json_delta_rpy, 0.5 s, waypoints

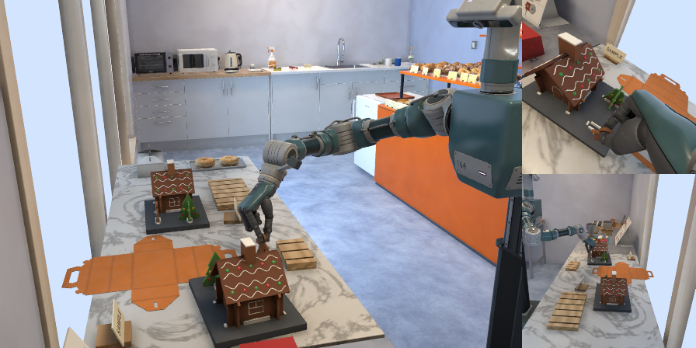R 564 -152 115, -11 28 -95, 97 26 -4, 0, tips 15 36 125, 17 51 125, 7 45 63, -11 43 56, -22 42 51. Base. Camera 817 967 630, -21 -93 -29, -97 23 -2

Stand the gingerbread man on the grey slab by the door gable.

{"arm": {"position": {"x": 25.3, "y": 29.0, "z": -12.0}, "rotation": {"roll": -1.4, "pitch": -0.5, "yaw": -14.3}, "thumb": {"thumb_x": 1.6, "thumb_y": 14.8, "thumb_z": -4.9}, "index": {"index_x": 1.0, "index_y": -6.1, "index_z": -3.0}, "middle": {"middle_x": 0.0, "middle_y": -0.8, "middle_z": 0.5}, "ring": {"ring_x": -0.2, "ring_y": 0.3, "ring_z": -0.1}, "little": {"little_x": 0.4, "little_y": 0.0, "little_z": 0.0}}, "base": {"forward": 0.1, "left": -0.3, "turn_left": 0.0}}
